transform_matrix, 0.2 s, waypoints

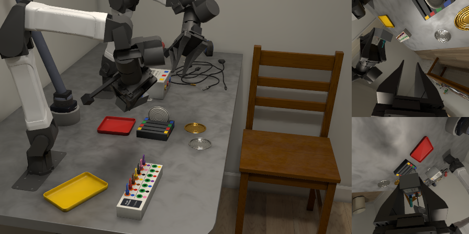R 261 -162 160, -3 62 -78, -81 44 38, 40. L 381 6 206, 4 -82 -57, 83 34 -44, 31. Camera 594 -1229 656, -16 89 -43, 98 18 2
right matrix: -0.584 -0.811 -0.033 0.261 -0.647 0.441 0.621 -0.162 -0.489 0.384 -0.783 0.160; gripper: 0.040
left matrix: -0.554 0.831 0.041 0.381 0.456 0.345 -0.821 0.006 -0.696 -0.436 -0.570 0.206; gripper: 0.031

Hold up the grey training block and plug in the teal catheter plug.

right matrix: -0.580 -0.813 0.042 0.249 -0.637 0.485 0.599 -0.198 -0.508 0.321 -0.800 0.154; gripper: 0.030
left matrix: -0.606 0.791 0.087 0.397 0.441 0.424 -0.791 0.027 -0.662 -0.441 -0.605 0.196
